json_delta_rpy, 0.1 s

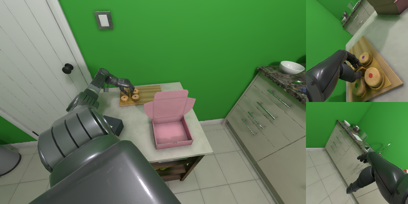R 390 -328 203, 34 0 -94, 94 0 34, 96, tips 15 -12 123, 21 106 124, 4 106 125, -13 107 122, -28 104 102. L 341 682 53, 25 2 -97, -81 55 -19, 15, tips 15 -32 124, 24 -62 125, 6 -62 125, -10 -40 66, -21 -39 59. Base. Head 49 46. Camera 42 63 652, 45 52 -72, 76 -65 0

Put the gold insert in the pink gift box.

{"left": {"position": {"x": 0.5, "y": 0.9, "z": -2.4}, "grip": 0.18}}
